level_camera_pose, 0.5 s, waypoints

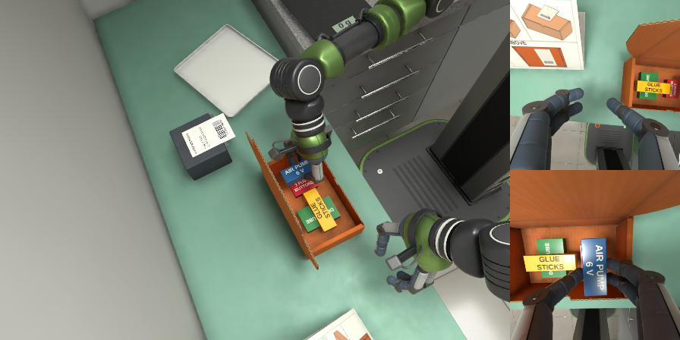R 4 769 327, -13 99 -6, -48 -1 88, 27, tips 0 -22 145, 12 22 147, -12 21 146. L 146 690 103, -31 94 -15, -43 0 90, 33, tips 0 26 145, 12 -24 146, -12 -25 147. Base. Camera 1656, -12 91 39, 99 13 0
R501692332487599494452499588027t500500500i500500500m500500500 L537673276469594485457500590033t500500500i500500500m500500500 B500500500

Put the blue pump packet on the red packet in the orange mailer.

R501703331487599493452500588013t500502499i500497499m500498499
